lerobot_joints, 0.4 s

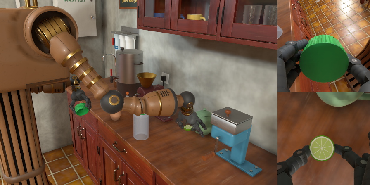R joints 24 33 62 52 -71 41, 642 -470 99, 41 26 -88, 51 -86 -2, 35, tips 0 -30 145, 23 84 143, 0 22 146, -23 82 143. L joints -25 2 114 -118 97 152, 254 48 107, -15 -85 -50, -87 35 -34, 69, tips 0 44 145, 23 -36 147, 0 -43 147, -23 -37 147. Torso joints 925. Camera -175 -1209 704, 52 77 -36, 83 -56 1
{"right_j1.pos": 23.9, "right_j2.pos": 32.5, "right_j3.pos": 61.9, "right_j4.pos": 51.6, "right_j5.pos": -70.6, "right_j6.pos": 41.0, "right_grip.pos": 27, "right_thumb_x.pos": 0.0, "right_thumb_y.pos": -30.4, "right_thumb_z.pos": 144.8, "right_index_x.pos": 23.0, "right_index_y.pos": 84.0, "right_index_z.pos": 142.6, "right_middle_x.pos": 0.0, "right_middle_y.pos": 22.0, "right_middle_z.pos": 146.3, "right_ring_x.pos": -23.0, "right_ring_y.pos": 81.7, "right_ring_z.pos": 143.5, "left_j1.pos": -25.1, "left_j2.pos": 2.3, "left_j3.pos": 114.4, "left_j4.pos": -118.4, "left_j5.pos": 97.1, "left_j6.pos": 151.9, "left_grip.pos": 55, "left_thumb_x.pos": 0.0, "left_thumb_y.pos": 44.0, "left_thumb_z.pos": 144.9, "left_index_x.pos": 23.0, "left_index_y.pos": -36.0, "left_index_z.pos": 146.6, "left_middle_x.pos": 0.0, "left_middle_y.pos": -42.7, "left_middle_z.pos": 146.7, "left_ring_x.pos": -23.0, "left_ring_y.pos": -36.5, "left_ring_z.pos": 146.8, "t1.pos": 924.5}

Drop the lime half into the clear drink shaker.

{"right_j1.pos": 14.0, "right_j2.pos": 38.7, "right_j3.pos": 81.5, "right_j4.pos": 65.1, "right_j5.pos": -75.5, "right_j6.pos": 40.9, "right_grip.pos": 16, "right_thumb_x.pos": 0.0, "right_thumb_y.pos": -21.3, "right_thumb_z.pos": 142.9, "right_index_x.pos": 23.0, "right_index_y.pos": 79.3, "right_index_z.pos": 144.5, "right_middle_x.pos": 0.0, "right_middle_y.pos": 7.1, "right_middle_z.pos": 141.4, "right_ring_x.pos": -23.0, "right_ring_y.pos": 78.6, "right_ring_z.pos": 144.8, "left_j1.pos": -25.1, "left_j2.pos": 2.4, "left_j3.pos": 114.4, "left_j4.pos": -118.3, "left_j5.pos": 97.1, "left_j6.pos": 151.9, "left_grip.pos": 43, "left_thumb_x.pos": 0.0, "left_thumb_y.pos": 14.0, "left_thumb_z.pos": 138.9, "left_index_x.pos": 23.0, "left_index_y.pos": -19.5, "left_index_z.pos": 143.6, "left_middle_x.pos": 0.0, "left_middle_y.pos": -25.4, "left_middle_z.pos": 144.7, "left_ring_x.pos": -23.0, "left_ring_y.pos": -19.3, "left_ring_z.pos": 143.7, "t1.pos": 924.6}
